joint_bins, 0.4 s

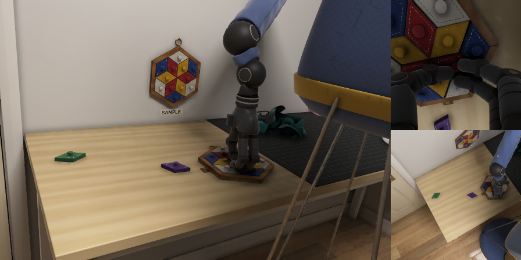R joints 84 28 -127 132 -62 -28 39, 405 -117 821, -4 0 -100, -85 52 3, 2, tips 0 -15 158, 15 12 160, -15 7 158. Torso joints 832. Base. Camera -49 601 1216, 62 -71 -34, -72 -69 12

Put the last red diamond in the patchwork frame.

128 128 128 127 128 128 127 15 128 123 129 128 135 130 128 131 128 128 128 128 128
